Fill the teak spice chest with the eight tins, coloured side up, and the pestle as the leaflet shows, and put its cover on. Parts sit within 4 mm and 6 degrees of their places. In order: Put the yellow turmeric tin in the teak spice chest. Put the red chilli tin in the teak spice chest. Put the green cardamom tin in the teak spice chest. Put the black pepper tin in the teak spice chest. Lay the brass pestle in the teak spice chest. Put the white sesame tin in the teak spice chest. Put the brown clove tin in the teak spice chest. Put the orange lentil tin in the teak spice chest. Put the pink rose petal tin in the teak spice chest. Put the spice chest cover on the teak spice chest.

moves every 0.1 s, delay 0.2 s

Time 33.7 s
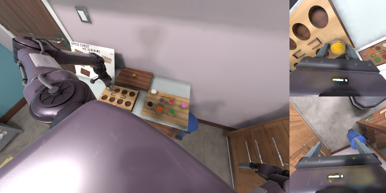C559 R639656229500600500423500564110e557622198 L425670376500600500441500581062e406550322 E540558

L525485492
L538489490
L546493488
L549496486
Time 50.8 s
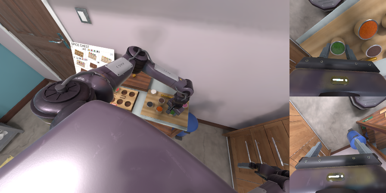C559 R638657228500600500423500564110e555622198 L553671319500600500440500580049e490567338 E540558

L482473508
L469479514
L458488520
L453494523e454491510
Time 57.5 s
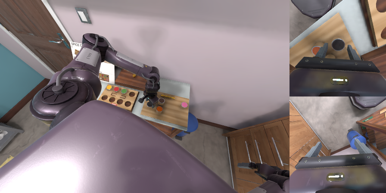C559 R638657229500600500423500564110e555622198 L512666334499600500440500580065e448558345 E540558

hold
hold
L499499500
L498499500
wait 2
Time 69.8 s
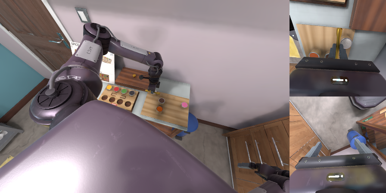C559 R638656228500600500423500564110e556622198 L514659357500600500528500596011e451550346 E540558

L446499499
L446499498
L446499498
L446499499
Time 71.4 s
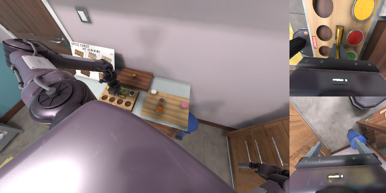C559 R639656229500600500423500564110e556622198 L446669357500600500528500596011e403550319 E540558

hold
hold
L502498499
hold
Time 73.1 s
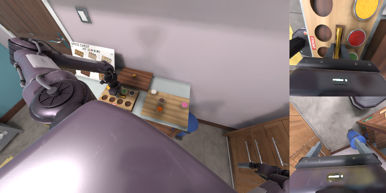C559 R639656229500600500423500564110e556622198 L446671357500600500528500596024e405550321 E540558

hold
hold
L499499498
hold
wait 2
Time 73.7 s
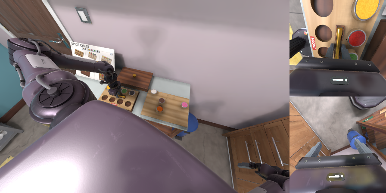C559 R639656229500600500423500564110e556622198 L446671357500600500528500596024e405550321 E540558

L500490499500498500500
L500482499500495500500
L501478499501493500500
L501479498500493500540
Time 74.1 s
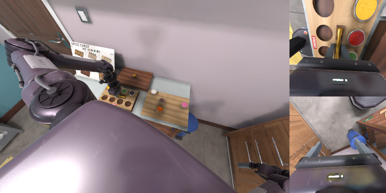C559 R639656229500600500423500564110e556622198 L446669357500600500526500597024e404550320 E540558

L506485499500494500540
L513491501500495500540
L525495502500492500540
L536497503500489500536
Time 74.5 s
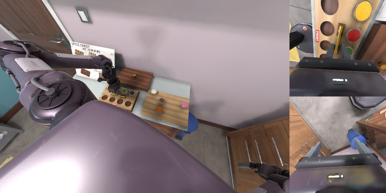C559 R639656229500600500423500564110e557622199 L448661357500600500516500599024e401550317 E540558

L545497504500486500500
L549498504500485500500
L550499504500484500500
L550499503500484500500
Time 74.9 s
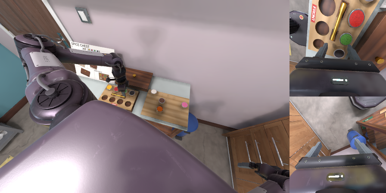C559 R639656229500600500423500564110e556622198 L465660359500600500498500600065e409550325 E540558

L549499503500485500500
L549498504500485500500
L550499504500484500500
L550499504500484500500
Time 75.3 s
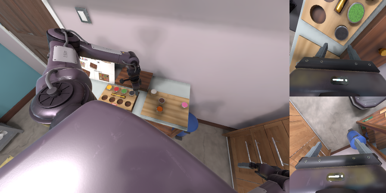C559 R639656229500600500423500564110e556622198 L487660361500600500474500597065e426551338 E540558

L548500504500485500500
L546502504501485500500
L538505503501487500500
L529507502500490499500
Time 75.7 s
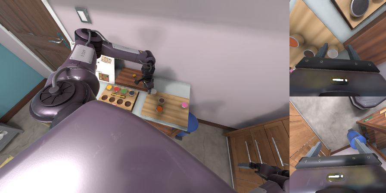C559 R638656228500600500423500564110e556622198 L509661363500600500452500588065e445554344 E540558

L516509501500494499500
L505510500
L500506499
L499501499501500500500
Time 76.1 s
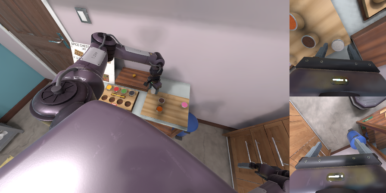C559 R638656228500600500423500564110e555622198 L519664364500600499440500580065e457558346 E540558

hold
hold
L500506500e507501500
L501513501e510505499
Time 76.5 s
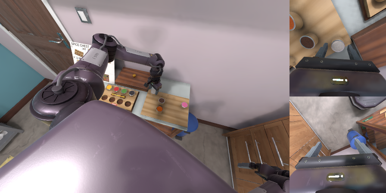C559 R638656228500600500423500564110e556622198 L520666364500600500440500580065e458559346 E540558

L502515501e509507498
L501513501
L500507500
hold
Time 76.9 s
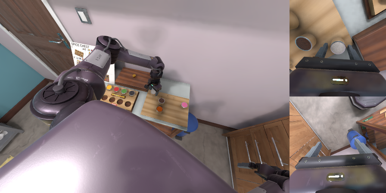C559 R638657228500600500423500564110e555622198 L520672365500600500440500580065e461561345 E540558

hold
L500498500500500500476
hold
hold
hold
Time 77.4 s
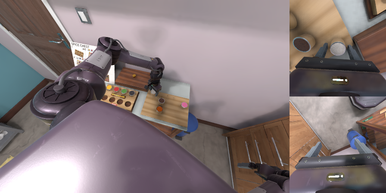C559 R638657228500600500423500564110e555622198 L521673365500600500440500580065e462562345 E540558

hold
hold
hold
hold
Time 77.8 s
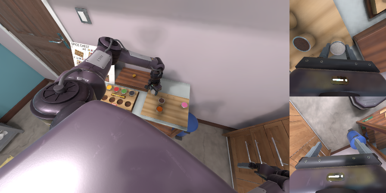C559 R638657228500600500423500564110e555622198 L521673365500600500440500580049e462562345 E540558

hold
L499499499500500500490
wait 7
L499500499
hold
hold
L499491499
L498481499
L497472500
L493469498
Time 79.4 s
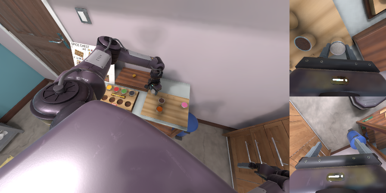C559 R638657228500600500423500564110e555622198 L520671365500600500440500580049e461561345 E540558

L482472497
L468479495
L456487494e459488494
L450493493
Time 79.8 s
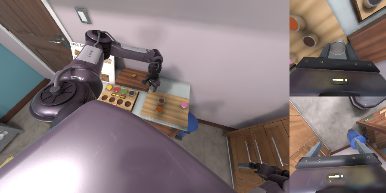C559 R638657228500600500423500564110e555622198 L514658365500600500440500580049e453556346 E540558

L447497493
L447499493
L448499492
L448499492500500500500
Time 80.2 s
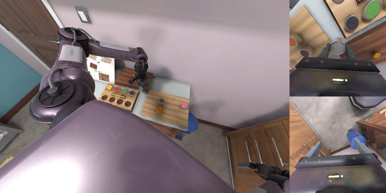C559 R639656228500600500423500564110e556622198 L493655362500600500440500580049e433552341 E540558

L448499492
L447500493
L448500493
L448499492
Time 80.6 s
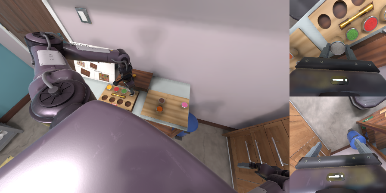C559 R639656229500600500423500564110e556622198 L469655359500600500440500580049e414550330 E540558

L448499492
L448499493
Re500500500 L448499493e480498468
L449500493e483499470
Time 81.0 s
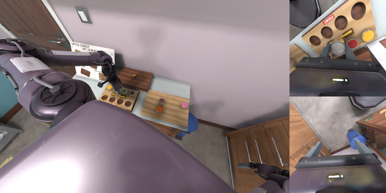C559 R639656229500600500423500564110e556622198 L446655357500600500441500580049e400548315 E540558

L453504493e488497476
L457508493e493496484
L470512495e496498492
L484515497
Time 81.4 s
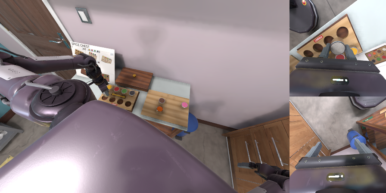C559 R639656229500600500423500564110e557622199 L424657354500600500440500580049e393547302 E540558

L494515498
L498513499
L500507499
hold
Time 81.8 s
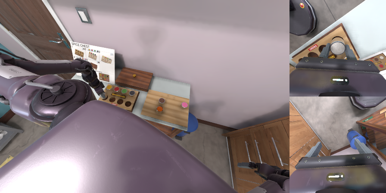C559 R639657229500600500423500564110e557622198 L417664353500600500440500580049e392546301 E540558

hold
hold
hold
hold
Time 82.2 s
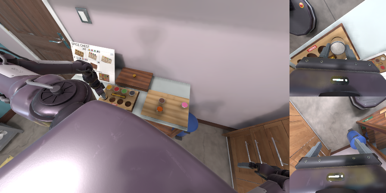C559 R639657229500600500423500564110e557622199 L417665353500600500440500580049e393547302 E540558

L501499499
hold
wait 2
L501503499
L501507498
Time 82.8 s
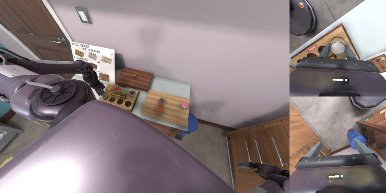C559 R639657229500600500423500564110e557622198 L418665353500600500440500580049e393547302 E540558

L500509498
L500510499
L500509499
L500506499500500500513
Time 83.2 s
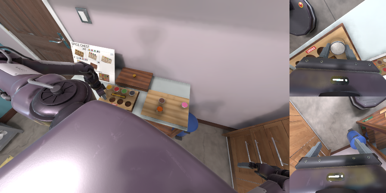C559 R639657229500600500423500564110e557622198 L418668353500600500440500580049e394547304 E540558

L501503499
hold
hold
R500500499
